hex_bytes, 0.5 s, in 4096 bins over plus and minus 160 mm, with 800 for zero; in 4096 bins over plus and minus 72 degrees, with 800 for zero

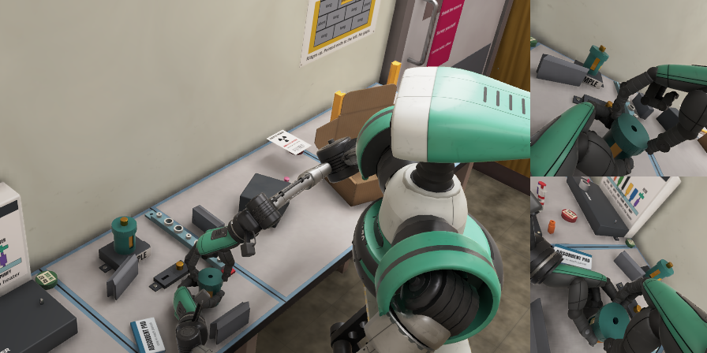R -19 1140 1175, 0 100 -1, -99 0 11, 49, tips 13 14 124, 25 76 125, 7 79 125, -10 43 56, -22 41 51. L -16 1181 1175, 57 30 76, 80 0 -60, 42, tips 16 -19 124, 24 -75 126, 7 -77 126, -10 -43 56, -22 -42 51. Base. Camera 1220, 6 58 81, 100 -9 0

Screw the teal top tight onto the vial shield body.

800800800809805809A8380D801803800800800800800800800800800800800800800800800800800800B76800800800800800800800800800800800800800800800800800800
